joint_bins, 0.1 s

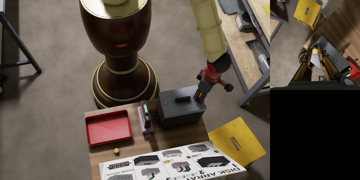R joints -31 30 33 80 0 37 163, 557 319 218, -1 -1 -100, 74 -67 0, 23. Torso joints 364. Base. Camera 978 -26 1260, -42 5 -90, 15 99 -2

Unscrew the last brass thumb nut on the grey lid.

128 127 128 129 127 127 85 34 128 128 128 128
